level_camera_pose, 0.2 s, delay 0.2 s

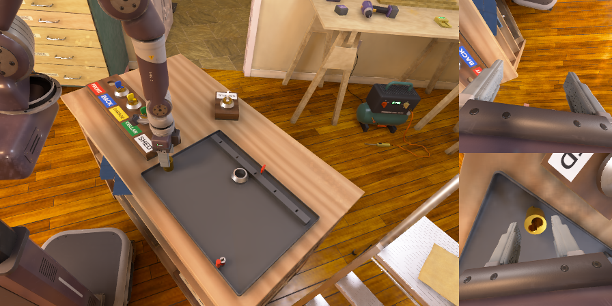R -150 691 569, 0 100 0, 6 0 100, 49. L -672 455 715, 0 100 0, -99 0 -12, 94. Base. Camera 1555, 6 76 65, 100 -7 0
R462673392500600500506500600049 L332614429500600500401500488094 B500500500

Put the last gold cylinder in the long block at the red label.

R462678392500600500506500600049
